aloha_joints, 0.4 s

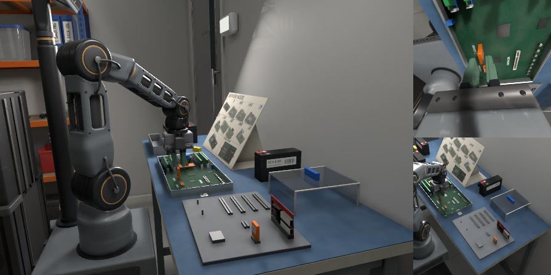R joints -38 -8 129 0 60 127, 293 187 70, -1 0 -100, 100 2 -1, 17. Torso joints 402. Base. Camera 152 -783 362, 24 95 -21, 97 -25 -3
[-0.670, -0.137, 2.249, 0.006, 1.039, 2.220, 0.18, 0.402, 0.000, 0.000, 0.000]

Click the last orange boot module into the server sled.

[-0.361, -0.245, 2.309, 0.002, 1.090, 1.923, 0.24, 0.402, 0.000, 0.000, 0.000]
